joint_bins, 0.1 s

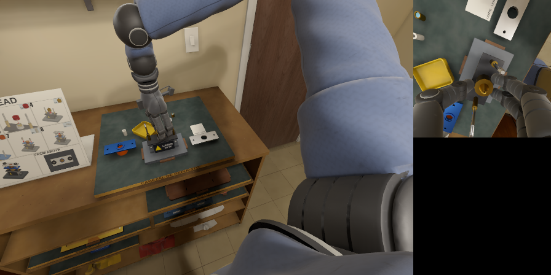R joints 125 39 -122 123 -69 17 -14, 643 -197 122, 0 -1 -100, -100 -6 0, 31, tips 0 -27 176, 15 27 178, -15 27 178. Torso joints 628. Base. Camera 123 -52 587, 58 -41 -70, -57 -82 0

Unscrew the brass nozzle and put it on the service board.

127 129 130 128 126 127 165 54 128 128 128 128 128 128 128 128 128 128 128 128 128
